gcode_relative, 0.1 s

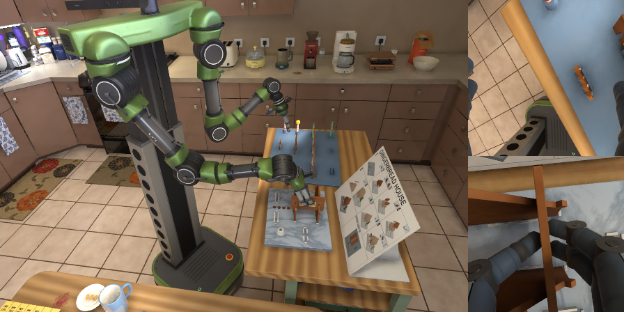R 631 128 115, 45 18 -88, 47 -88 6, 3, tips 0 -11 145, 12 9 147, -12 8 146. L 230 546 158, -28 35 -89, 93 -13 -35, 126, tips 0 75 145, 12 -74 147, -12 -74 147. Base. Camera 973 -685 942, -54 61 -57, 78 63 -6

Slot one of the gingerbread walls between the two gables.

T1 G91 G1 X0.6 Y-0.1 Z-3.5 A0.0 B0.0 C0.0 S0.0
